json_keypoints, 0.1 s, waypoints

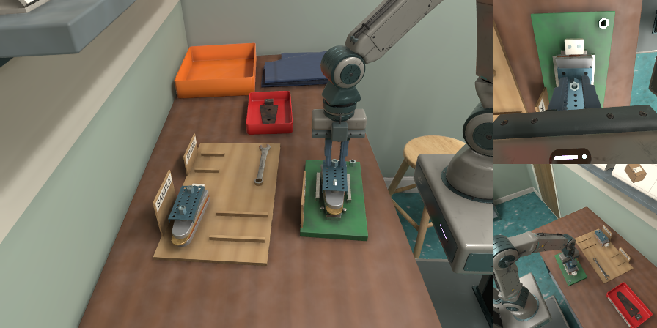R 419 59 84, 1 0 -100, -100 3 -1, 21. Base. Camera 525 823 617, 11 -81 -58, -99 -8 -7
{"arm": {"points": [418.4, 59.2, 204.0, 439.4, 58.9, 84.1, 398.7, 59.9, 83.9]}, "base": [0.0, 0.0, 0.000]}

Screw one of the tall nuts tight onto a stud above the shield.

{"arm": {"points": [419.0, 59.7, 203.9, 432.5, 76.0, 84.0, 406.4, 44.8, 83.8]}, "base": [0.2, 0.0, 0.000]}
